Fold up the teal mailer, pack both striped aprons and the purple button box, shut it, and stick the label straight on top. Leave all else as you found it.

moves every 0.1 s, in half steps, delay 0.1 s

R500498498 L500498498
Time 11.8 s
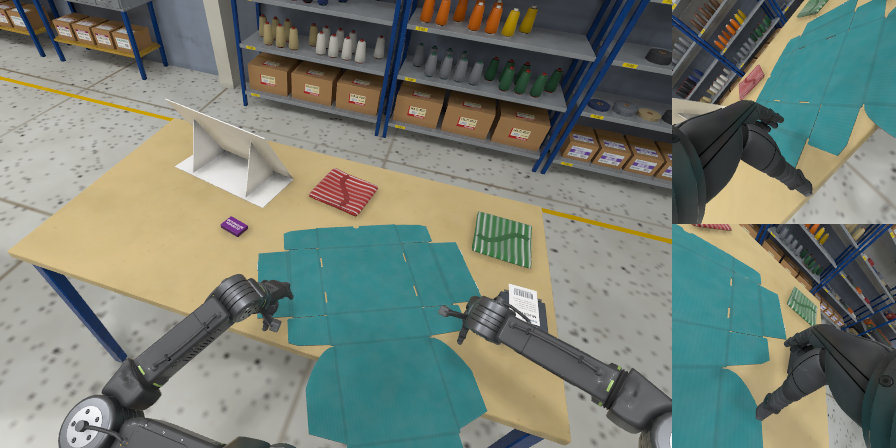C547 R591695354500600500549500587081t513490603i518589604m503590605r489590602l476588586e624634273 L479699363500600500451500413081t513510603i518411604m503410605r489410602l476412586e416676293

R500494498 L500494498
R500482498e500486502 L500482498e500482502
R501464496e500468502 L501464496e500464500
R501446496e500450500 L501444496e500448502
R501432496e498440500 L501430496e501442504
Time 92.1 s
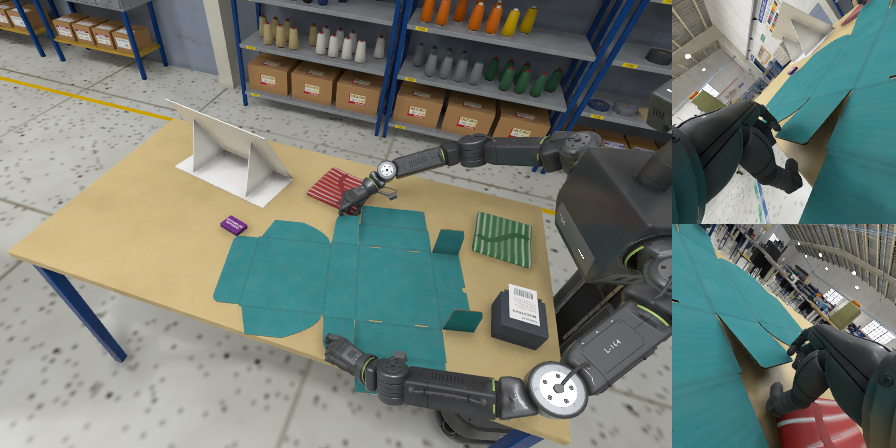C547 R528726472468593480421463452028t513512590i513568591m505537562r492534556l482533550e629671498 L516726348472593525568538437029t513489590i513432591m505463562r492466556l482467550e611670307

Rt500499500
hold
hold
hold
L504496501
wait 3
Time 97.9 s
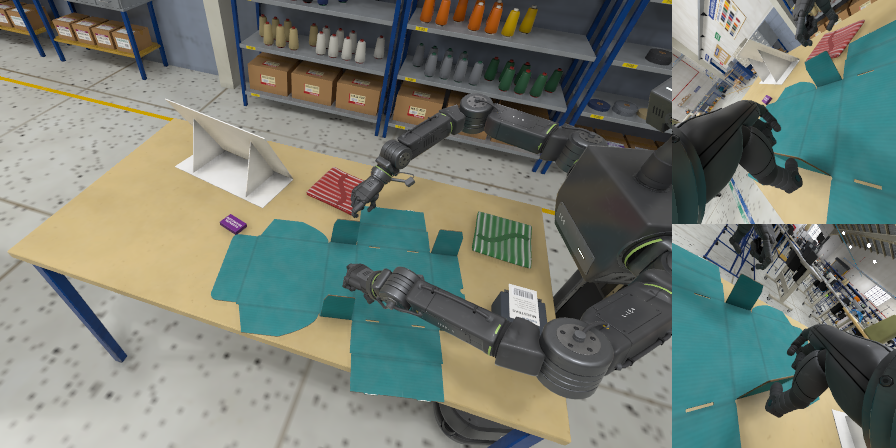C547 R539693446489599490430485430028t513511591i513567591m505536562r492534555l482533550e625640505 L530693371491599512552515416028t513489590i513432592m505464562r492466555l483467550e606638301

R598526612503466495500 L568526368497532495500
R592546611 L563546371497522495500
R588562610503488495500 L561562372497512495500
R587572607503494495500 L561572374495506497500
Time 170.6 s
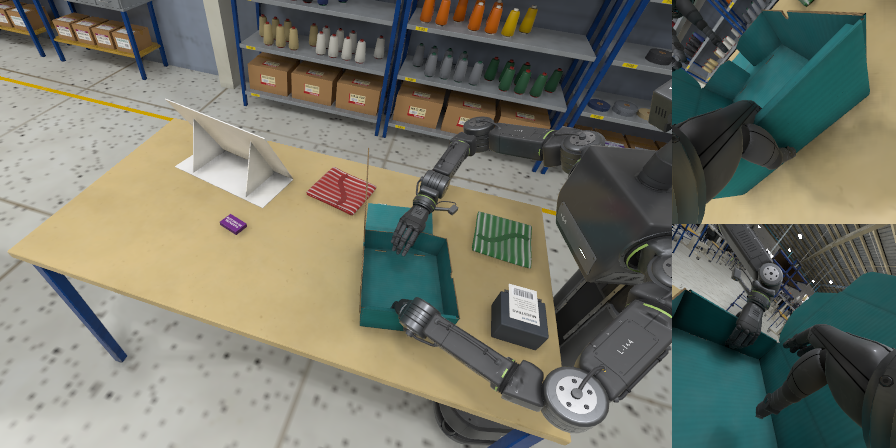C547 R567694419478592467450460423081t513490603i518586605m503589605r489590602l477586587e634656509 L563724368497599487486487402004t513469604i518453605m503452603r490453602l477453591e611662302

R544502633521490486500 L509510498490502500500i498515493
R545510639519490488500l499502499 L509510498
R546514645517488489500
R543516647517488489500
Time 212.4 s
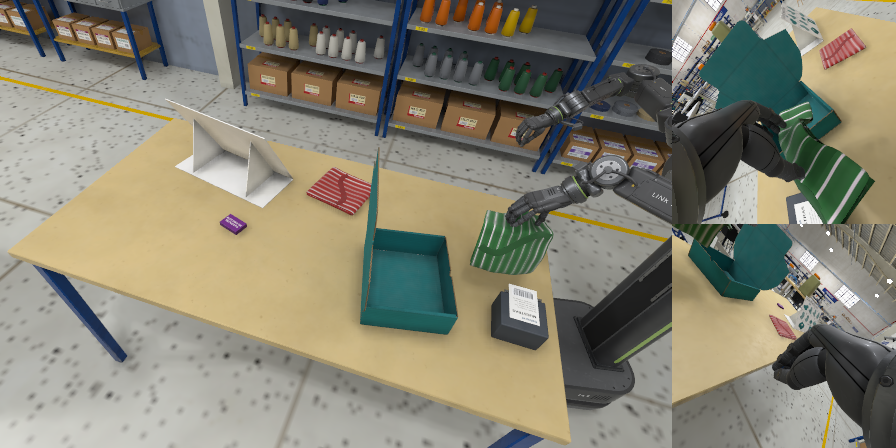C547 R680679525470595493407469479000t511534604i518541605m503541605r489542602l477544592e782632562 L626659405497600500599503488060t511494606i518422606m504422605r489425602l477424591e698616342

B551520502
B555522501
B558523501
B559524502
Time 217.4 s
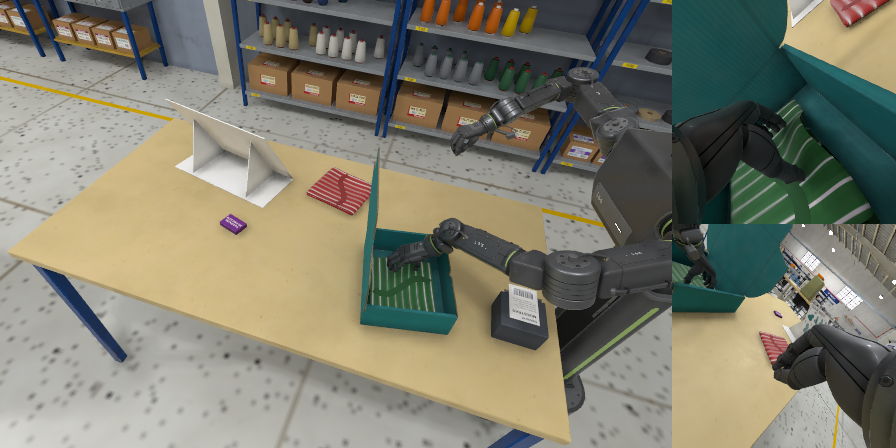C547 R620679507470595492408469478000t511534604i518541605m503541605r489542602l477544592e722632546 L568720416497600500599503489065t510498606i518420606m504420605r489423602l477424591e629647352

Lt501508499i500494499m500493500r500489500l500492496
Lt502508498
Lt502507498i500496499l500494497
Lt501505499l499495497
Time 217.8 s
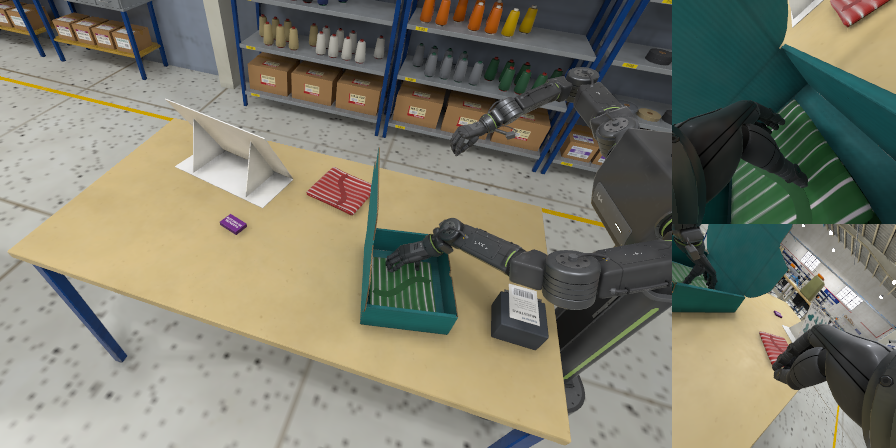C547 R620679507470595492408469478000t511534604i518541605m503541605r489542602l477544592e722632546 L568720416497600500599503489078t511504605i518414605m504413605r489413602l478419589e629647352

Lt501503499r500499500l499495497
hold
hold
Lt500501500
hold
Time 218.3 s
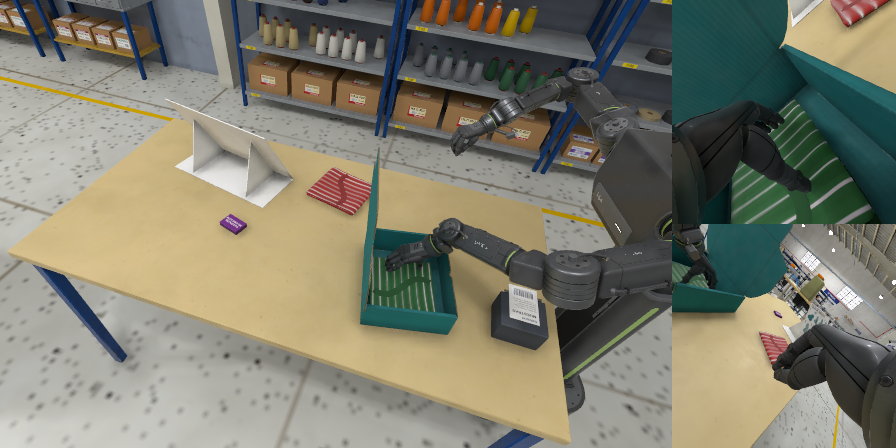C547 R620679507470595492408469478000t511534604i518541605m503541605r489542602l477544592e722632546 L568720416497600500599503489081t512508604i518413605m504413605r489412602l477416588e629647352

hold
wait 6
L502488498
L502470498
L502440498
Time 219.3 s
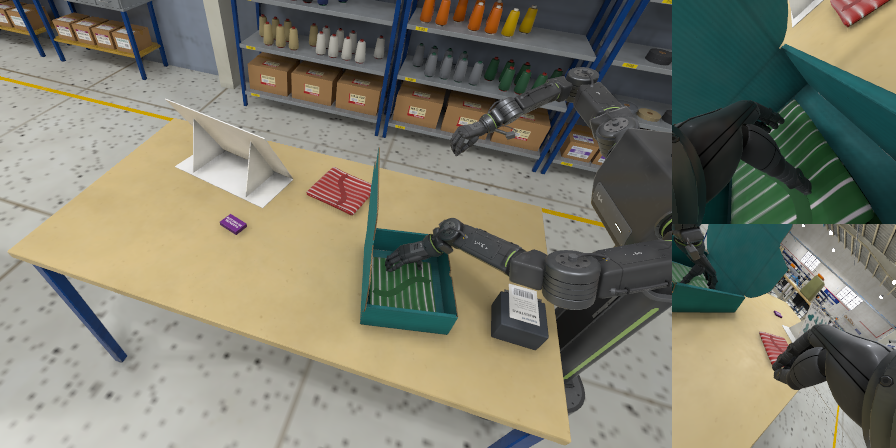C547 R620679507470595492408469478000t511534604i518541605m503541605r489542602l477544592e722632546 L568719416497600500599503489081t512509604i518413605m504413605r489412602l477416588e628646352

L502410498e497448485
L502384498e498434483
L502372498e502428480
L502386498e503438484
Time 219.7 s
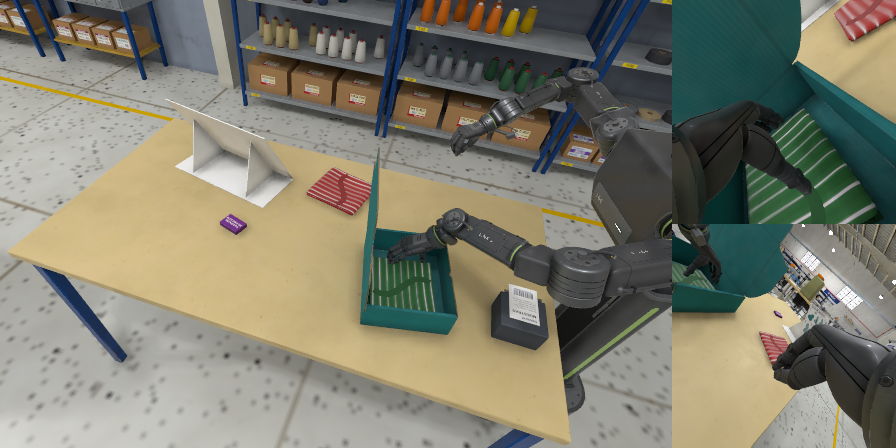C547 R620679507470595492408469478000t511534604i518541605m503541605r489542602l477544592e722632546 L568706416496600500599504489081t512509604i518413605m504413605r489412602l477416588e628637349

L502424498
L502460498
hold
hold
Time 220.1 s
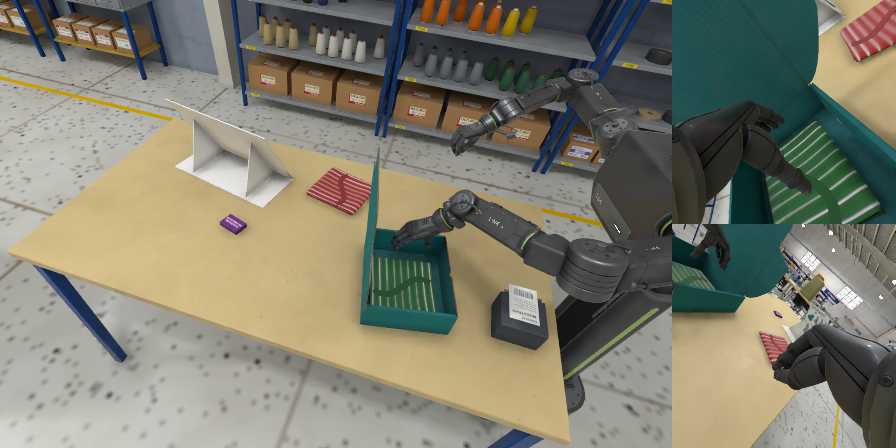C547 R620679507470595492408469478000t511534604i518541605m503541605r489542602l477544592e722633546 L568695416497600500599503489081t512509604i518413605m504413605r489412602l477416588e629632348

hold
hold
R486502479497486503500 L514496511500498500500t500502499i500498499m500498500r500498500l499496498
R472508461497472505500 L527492526500494500500
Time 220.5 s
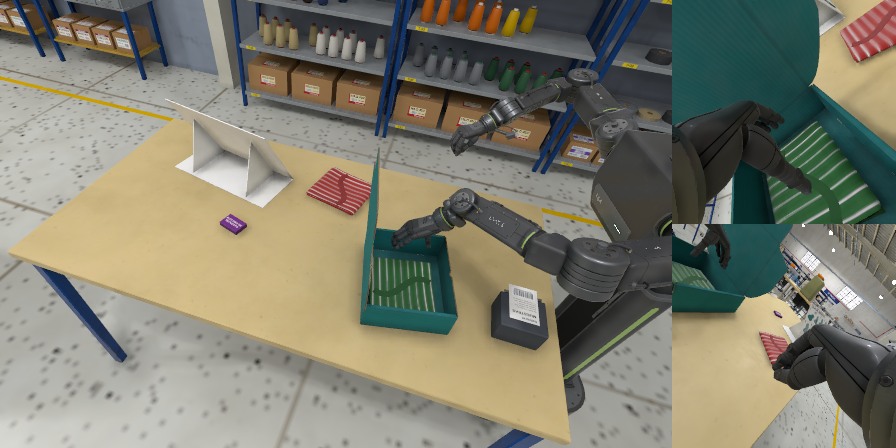C547 R620679507470595492408469477000t511534604i518541605m503541605r489542602l477544592e722633546 L568694416497600500599503489081t512509604i518413605m504412605r489411602l477416588e629632348

R459512444494460507500 L536488541500492500500
R454512439494454509500 L539486546500490500500t500501500i500499500
R453512436492452510500 L543484546500490500500
R453512436492452510500 L543484546500488500500
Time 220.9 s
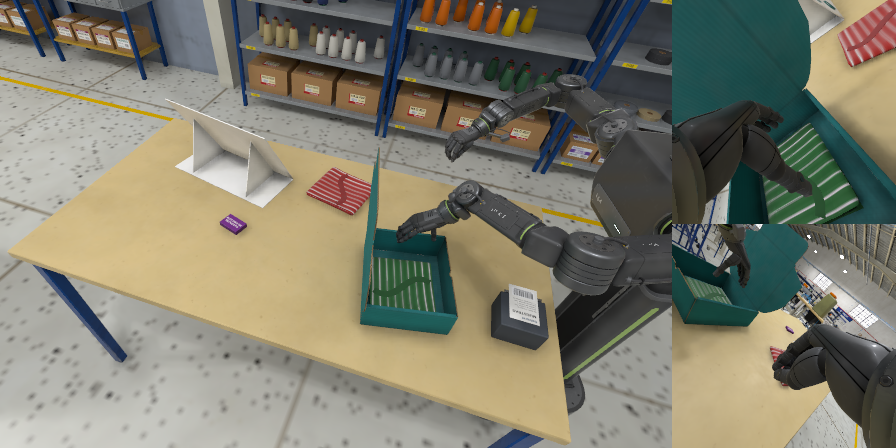C547 R613682498469593482416465458000t511534604i518541605m503541605r489542602l477544592e713640546 L573692423497600500600503493081t512511603i518410604m504411605r489410602l476412586e628631352

R451510436494452511500 L543484546500488500500e497486542
R451512434494452511500e420558482 L545486547500488500500e495478548
R451512434494452511500 L543486546500490500500e499468553
R451512434492452510500 L543484546500490500500e501466551
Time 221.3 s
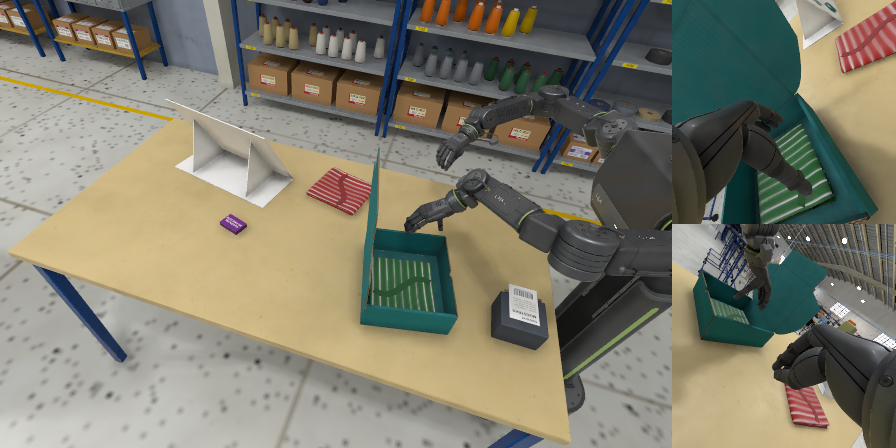C547 R604684487472591469434458438000t511534604i518541605m503541605r489542602l477544592e701649544 L581690431497600500600503500081t512511603i518411604m504411605r489410602l476412586e627628359

R451512434492452510500 L543484546500490500500e502468554
R451512434494452511500 L543484546500490500500e505464559
R451512434494452511500 L543484546500488500500e509460563
R455510437494456511500 L541486544500490500500e512456564
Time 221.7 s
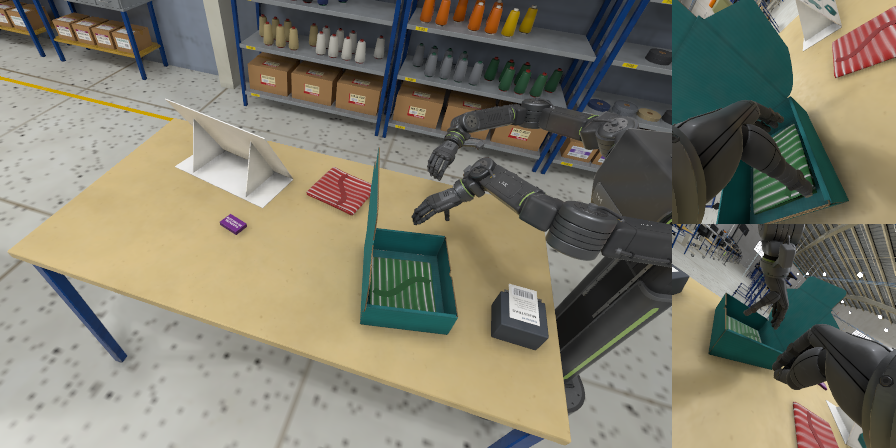C547 R597686478476588460451453426000t511534604i518541605m503541605r489542602l477544592e688659537 L586688438497600500600503505081t512511603i518411604m504411605r489410602l476412586e628622367

R468506452494468509500 L532488532500492500500
hold
hold
hold
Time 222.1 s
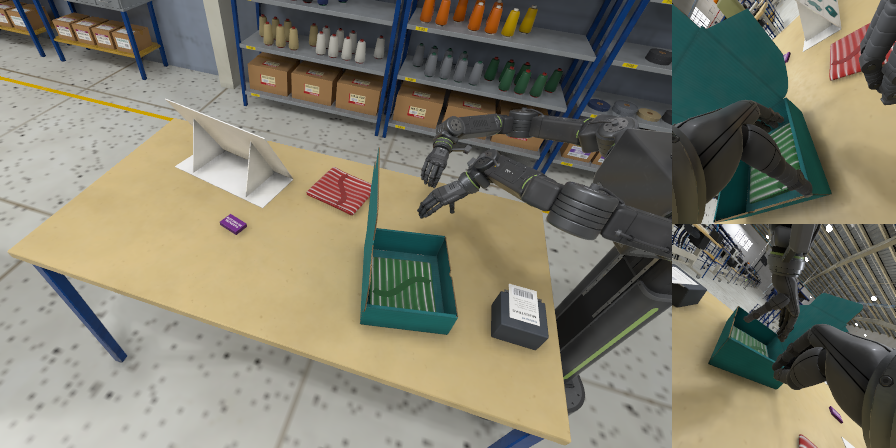C547 R593687472479586454463450422000t511534604i518541605m503541605r489542602l477544592e680663532 L590687442496600500600504509081t512511603i518411604m504411605r489410602l476412586e629618373

hold
hold
B499500500
B491500500
B477500500
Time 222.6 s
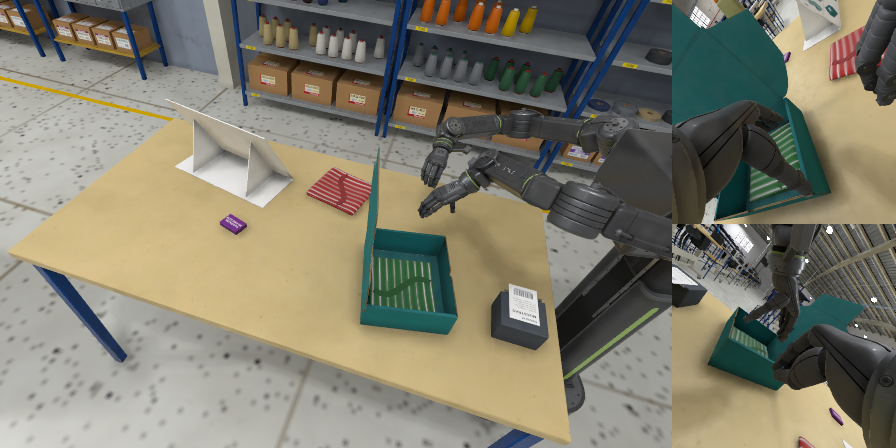C547 R593687472479586454463450422000t511534604i518541605m503541605r489542602l477544592e681663531 L590687442497600500600503509081t512511603i518411604m504411605r489410602l476412586e630618373

B461500499
B449500499
B444500499
B447500499
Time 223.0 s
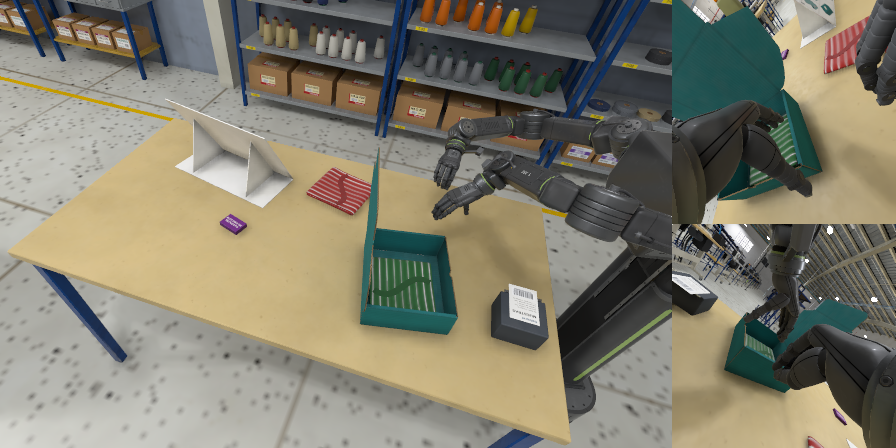C547 R610687471478586454463449422000t511534604i518541605m503541605r489542602l477544592e701663530 L607687440496600500600504509081t512511603i518411604m504411605r489410602l476412586e649618371

B456500499
B470500500
B486500500
B496496502
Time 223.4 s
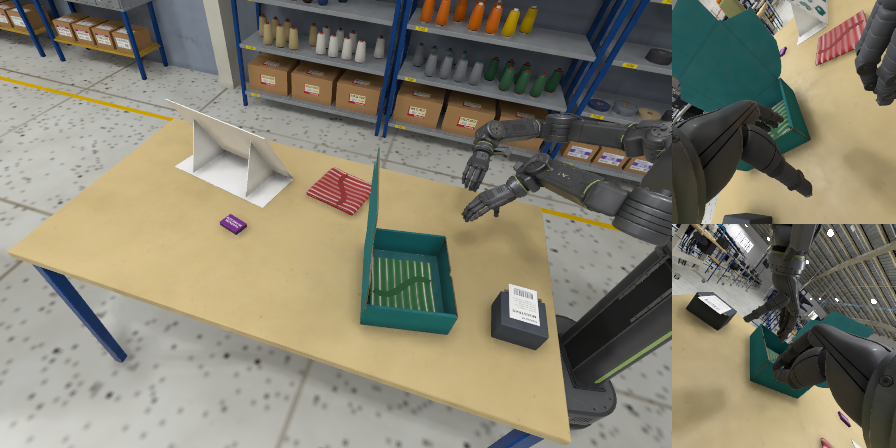C547 R627686469478586454463449422000t511534604i518541605m503541605r489542602l477544592e713663528 L624686439496600500600504508081t512511603i518411604m504411605r489410602l476412586e662619370

B497490507
B494482513
B491474518
B488467522
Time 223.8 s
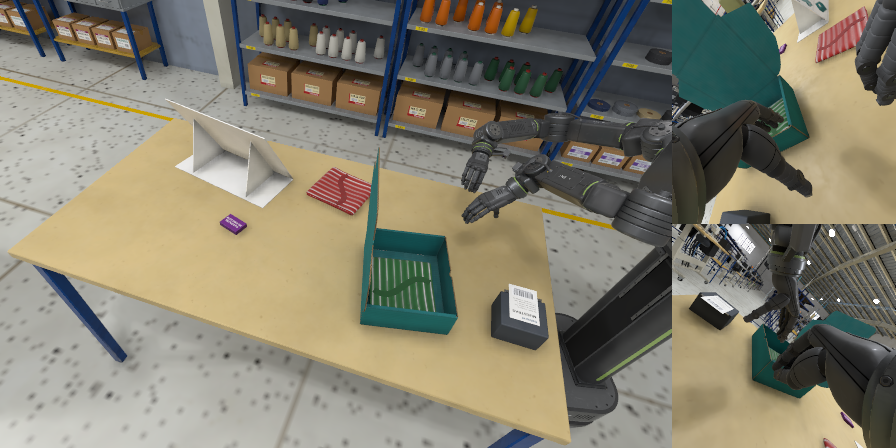C547 R627687470480586454466450421000t511534604i518541605m503541605r489542602l477544592e713663533 L625687440497600500599503512081t512511603i518411604m504411605r489410602l476412586e667618373

R506498501500498500500 B485460527
B483454531
B482449535
R502500500500500500500 B480444538
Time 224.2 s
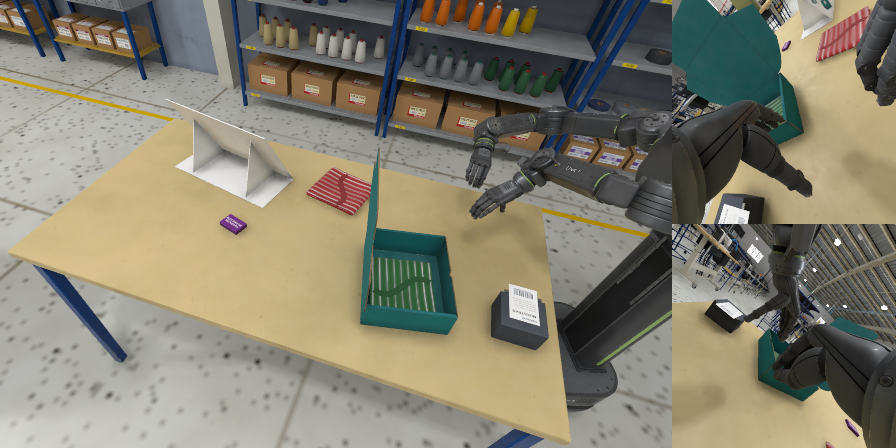C547 R631687476484586453472450418000t511534604i518541605m503541605r489542602l477544592e711663546 L631687445497600499598503519081t512511603i518411604m504411605r489410602l476412586e679618383

R502498500 B479439541
B478435544
B477433546
B476432546
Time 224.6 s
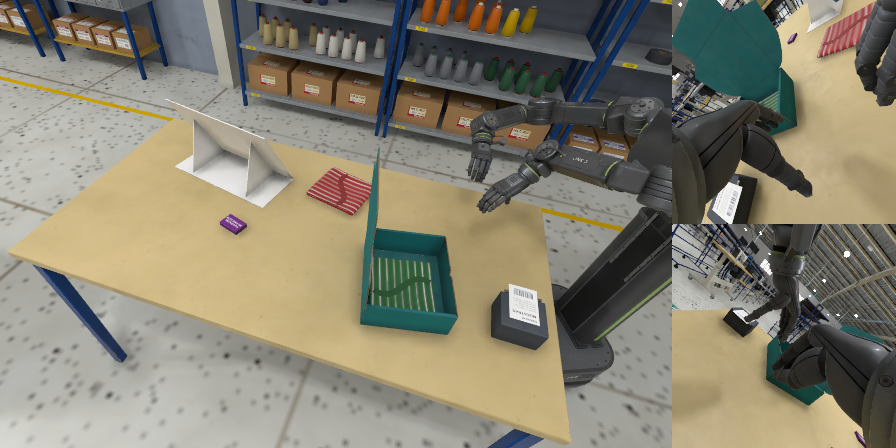C547 R635687484489586451482450415000t511534604i518541605m503541605r489542602l477544592e706663564 L639687454497600499595503530081t512511603i518411604m504411605r489410602l476412586e694618398

B476431547
B476431547
B477432546
B478435544
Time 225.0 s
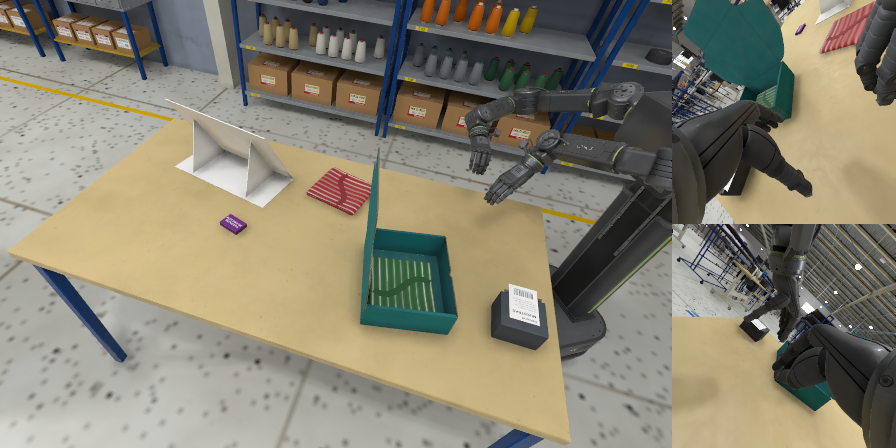C547 R639687494496586450494450414000t511534604i518541605m503541605r489542602l477544592e698663582 L646687465497600498590503543081t512511603i518411604m504411605r489410602l476412586e709618417

B478437542
B479441540
B481446537
B483451534
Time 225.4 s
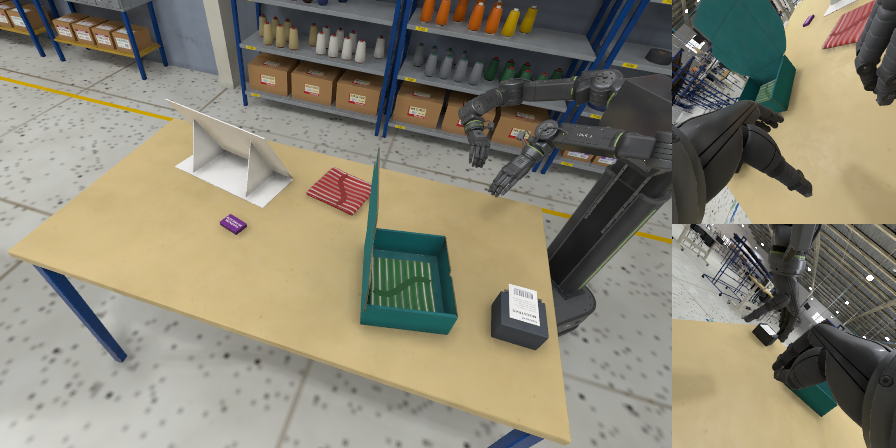C547 R641687504502586450504450414000t511534604i518541605m503541605r489542602l477544592e689663598 L652687476497600498584503554081t512511603i518411604m504411605r489410602l476412586e719618434

B484457530
B487463525
B489470520
B492478515
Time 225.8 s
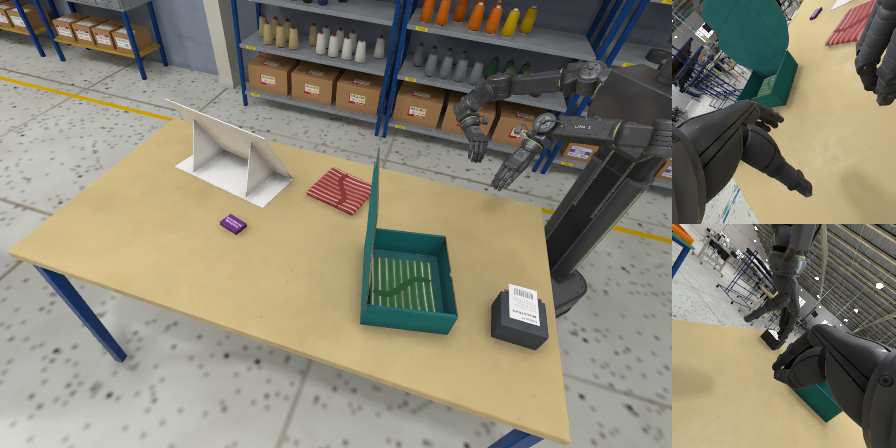C547 R641687510506586450511450414000t511534604i518541605m503541605r489542602l477544592e682663607 L654687483497600498580503560081t512511603i518411604m504411605r489410602l476412586e725618446

B494486510
hold
hold
hold
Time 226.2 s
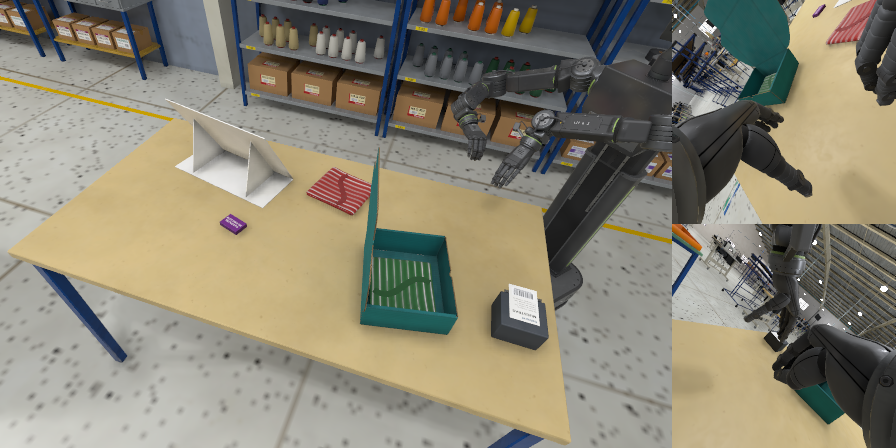C547 R642687512507586450513450415000t511534604i518541605m503541605r489542602l477544592e681663609 L655687485497600498578503562081t512511603i518411604m504411605r489410602l476412586e726618449

hold
hold
hold
B501498501
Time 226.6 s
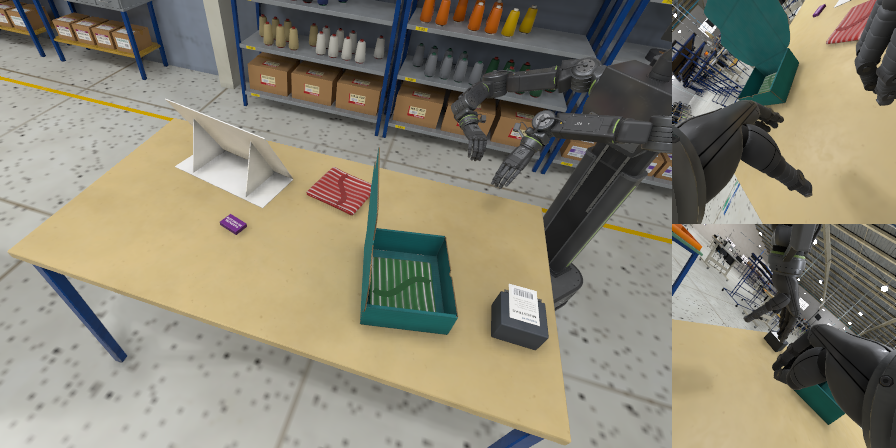C547 R641687512507586450513450415000t511534604i518541605m503541605r489542602l477544592e681663609 L655687485497600498578503562081t512511603i518411604m504411605r489410602l476412586e726618449

B503493502
B507487504
B510481505
B513475507
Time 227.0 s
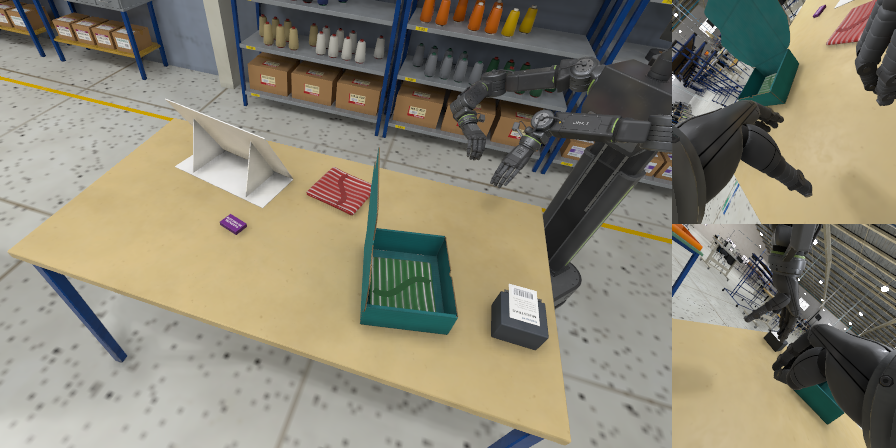C547 R639686513508587450514450415000t511534604i518541605m503541605r489542602l477544592e676663611 L653687486497600498578503563081t512511603i518411604m504411605r489410602l476412586e723618452

B516469509
B519463511
B522458512
B524454513
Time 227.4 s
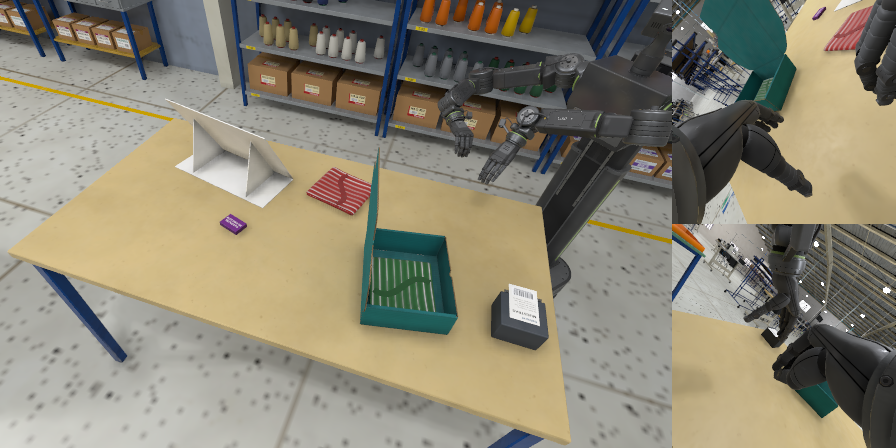C547 R627687518509587451516450415000t511534604i518541605m503541605r489542602l477544592e660663617 L642687491497600498576503565081t512511603i518411604m504411605r489410602l476412586e712618460

B526450514
B528445516
B531442517
B532439518
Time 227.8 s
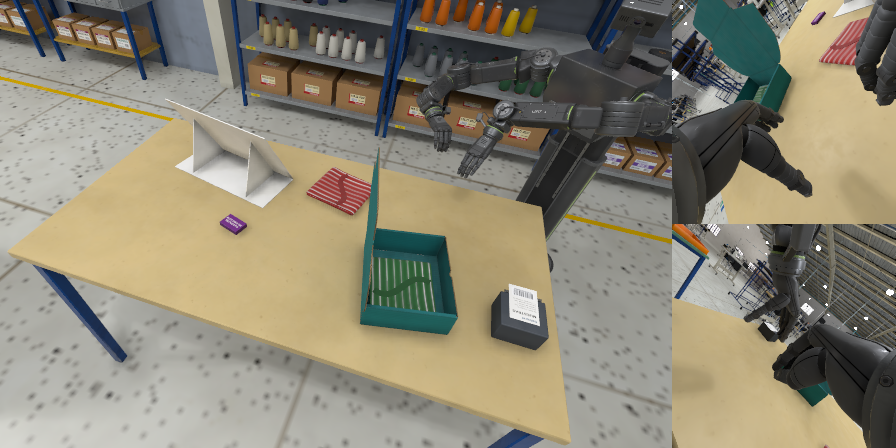C547 R608687525511586451520450416000t511534604i518541605m503541605r489542602l477544592e637663626 L624687499497600498573503568081t512511603i518411604m504411605r489410602l476412586e695618471

B533437518
B535434519
B536433519
B536432520
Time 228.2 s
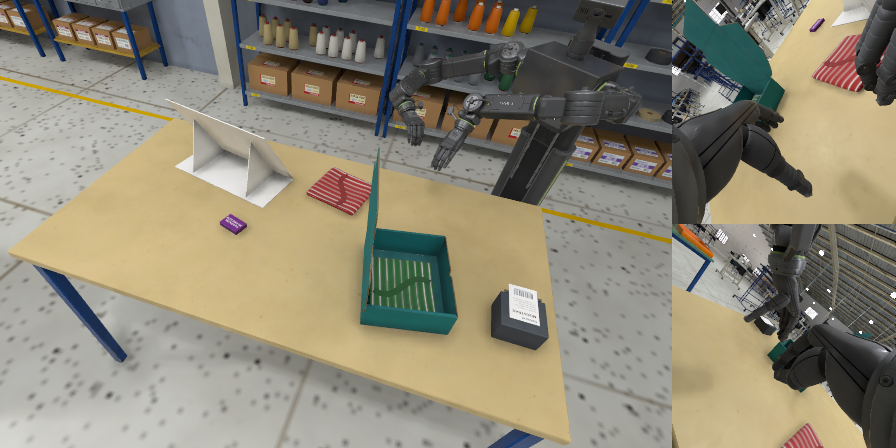C547 R585687533514586452524450417000t511534604i518541605m503541605r489542602l477544592e607663635 L602687508498600497570503572081t512511603i518411604m504411605r489410602l476412586e674618483

B536432520
B536432520
B535433519
B534434519
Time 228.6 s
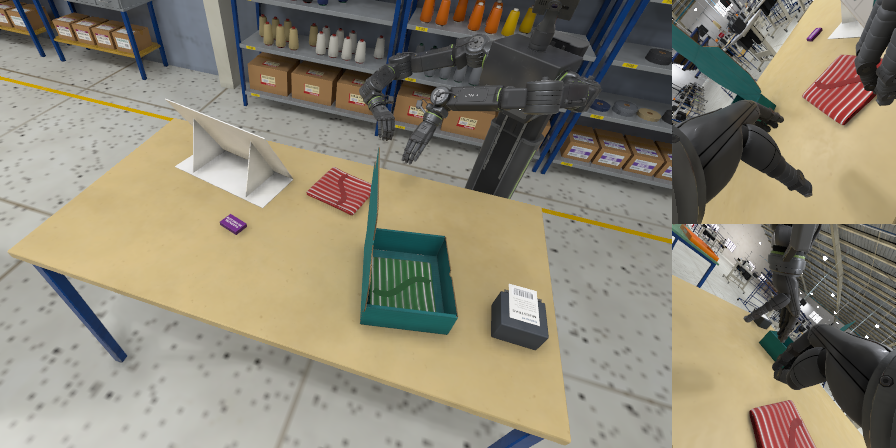C547 R559687539517586453529450418000t511534604i518541605m503541605r489542602l477544592e576663643 L577687515498600497565503576081t512511603i518411604m504411605r489410602l476412586e651618495

B534436518
B533439518
B531442517
B528445516
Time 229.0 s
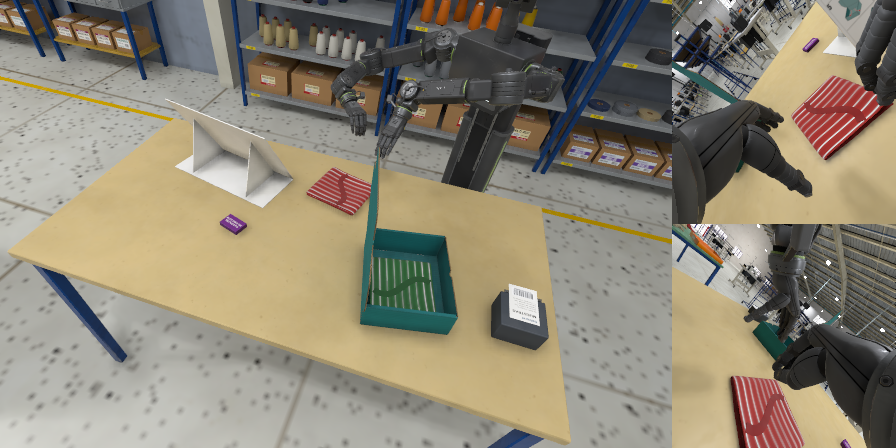C547 R534687544519586453533450420000t511534604i518541605m503541605r489542602l477544592e547663648 L554687521498600497561503579081t512511603i518411604m504411605r489410602l476412586e630618504

B526449515
B524453514
B522458512
B520463510
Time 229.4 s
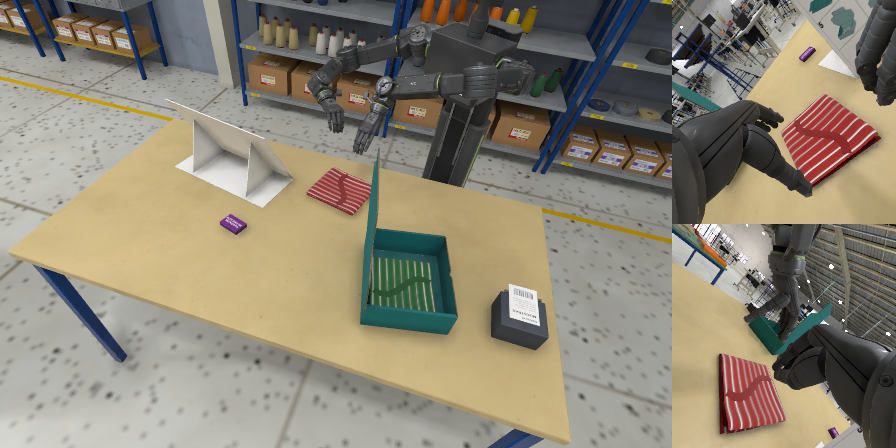C547 R516687547521586454536450422000t511534604i518541605m503541605r489542602l477544592e524663651 L536687525498600497558503582081t512511603i518411604m504411605r489410602l476412586e613618511

B517468509
B513474508
B510480506
B507486504
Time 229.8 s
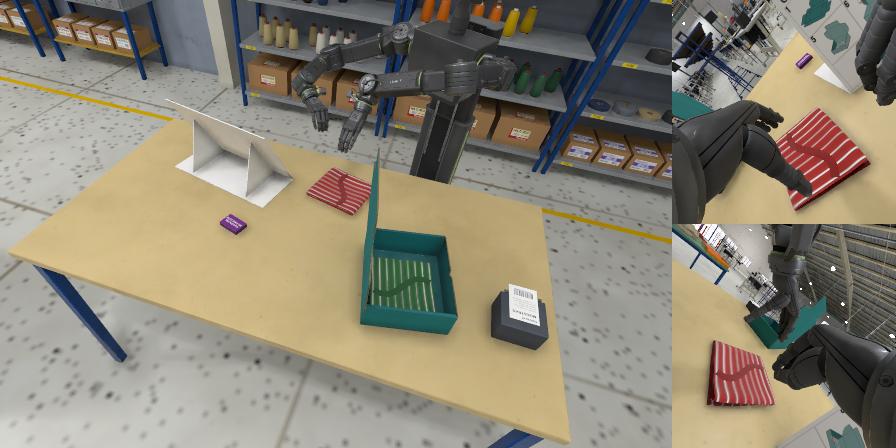C547 R504687548522586455538450423000t511534604i518541605m503541605r489542602l477544592e511663653 L525687527498600497556503583081t512511603i518411604m504411605r489410602l476412586e603618514

B504492502
hold
hold
hold
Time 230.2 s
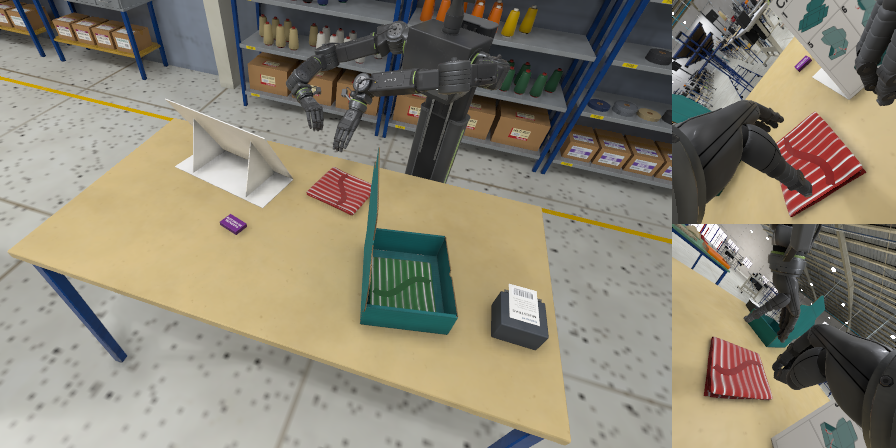C547 R501687549522586455539450423000t511534604i518541605m503541605r489542602l477544592e509663653 L523687527498600497555503583081t512511603i518411604m504411605r489410602l476412586e601618515

hold
hold
hold
hold
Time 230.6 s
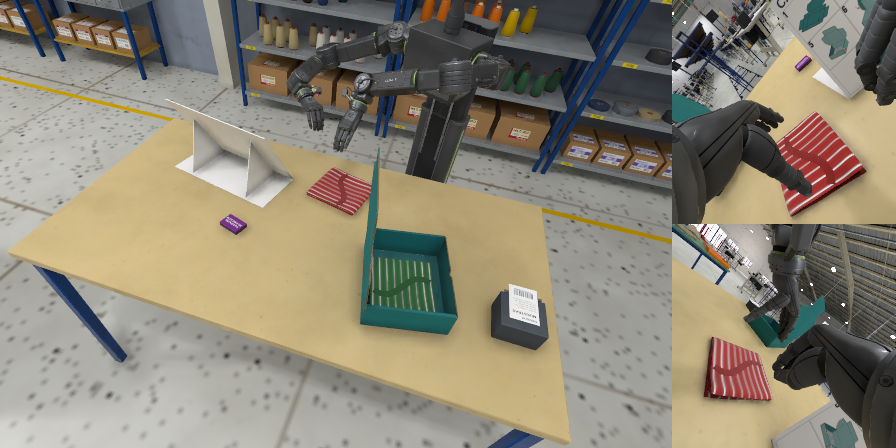C547 R501687549522586455539450423000t511534604i518541605m503541605r489542602l477544592e509663653 L523687527498600497555503583081t512511603i518411604m504411605r489410602l476412586e601618515

hold
R483524467 L491530477
R461550436500498500500 L479562454500498500500
R441574407 L468592433500496500500
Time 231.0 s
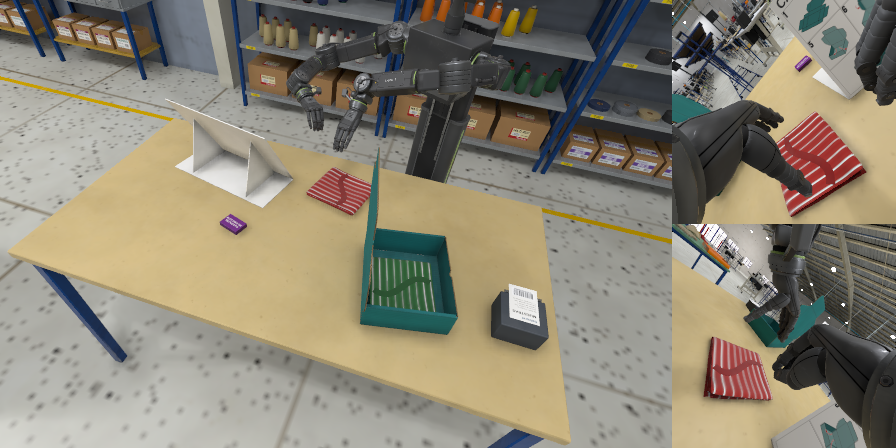C547 R500688547522586455539450423000t511534604i518541605m503541605r489542602l477544592e509665648 L522688526498600497555503583081t512511603i518411604m504411605r489410602l476412586e601621515

R439580398502496500500 L465596427
R458560423 L475574445500496502500
L488542469500498502500
Le495512505
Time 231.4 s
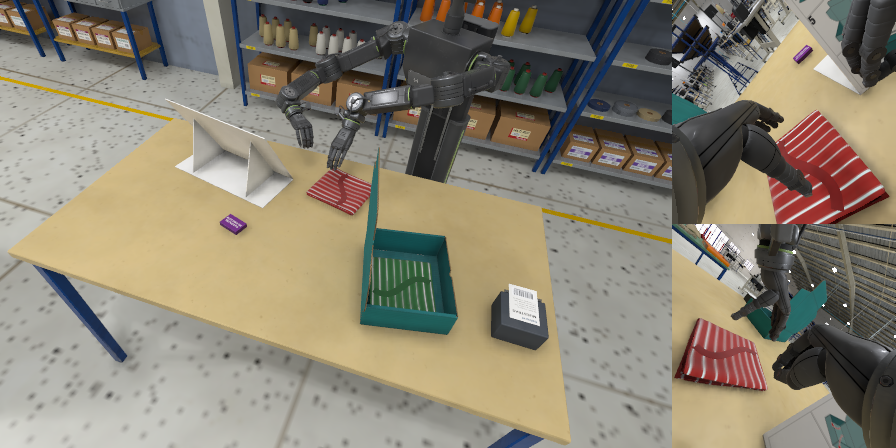C547 R491699533524586456540450423000t511534604i518541605m503541605r489542602l477544592e512668629 L517702516499600498554502584081t512511603i518411604m504411605r489410602l476412586e598631515

hold
hold
hold
R521538488500502502500 L505530497500502500500
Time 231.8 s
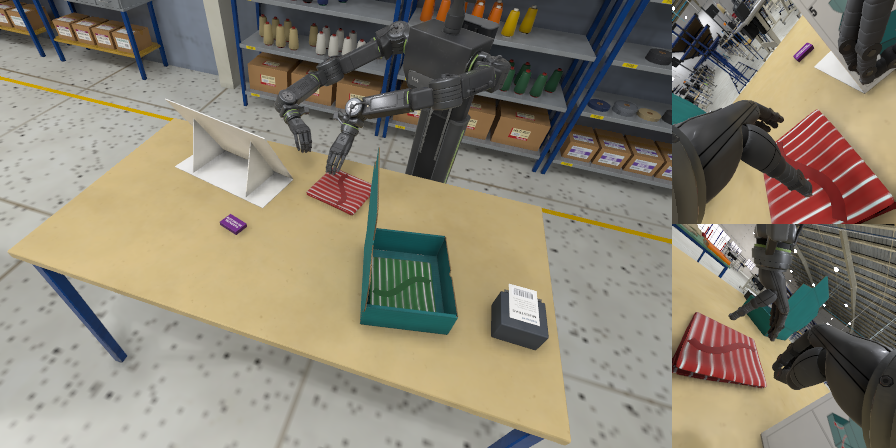C547 R491700532523587456540450423000t511534604i518541605m503541605r489542602l477544592e512668628 L517703515498600497553503584081t512511603i518411604m504411605r489410602l476412586e598631516

R539574480500504502500 L507560497500504500500
R548598478500506500500e528544484 L509578498500506500500e500566498
R543598481e527540479 L507576497
R534586485 L506564499
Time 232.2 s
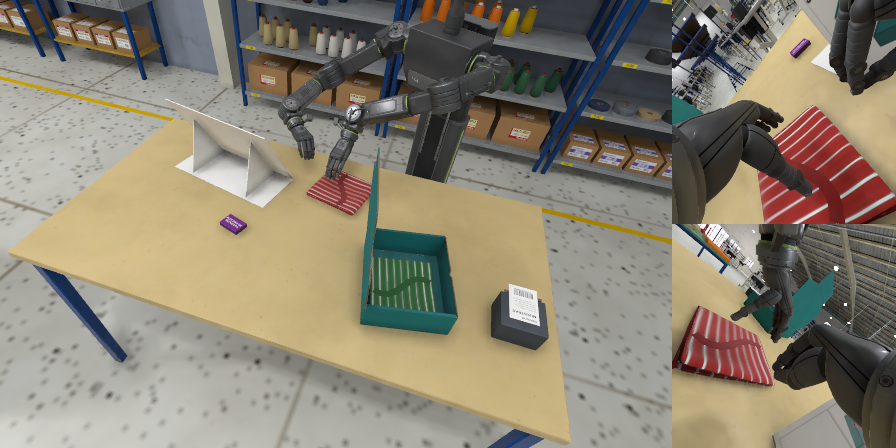C547 R495710529523587455539450423000t511534604i518541605m503541605r489542602l477544592e515674626 L517711515499600497555503583081t512511603i518411604m504411605r489410602l476412586e598638516

R525574489 L504554499
R521568490 L504548501
R516562493 L504544501
R513544495 L504532501
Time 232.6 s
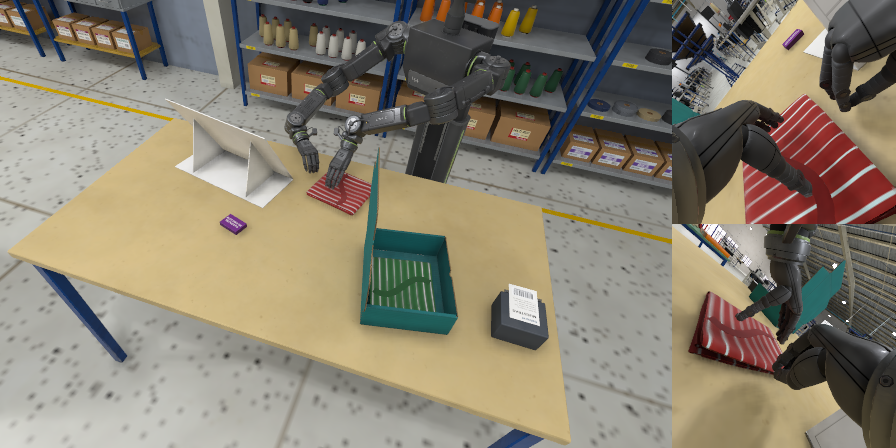C547 R499723527522587455538450422000t511534604i518541605m503541605r489542602l477544592e519678622 L517720515499600497556503583081t512511603i518411604m504411605r489410602l476412586e597644517

hold
hold
hold
L502506500
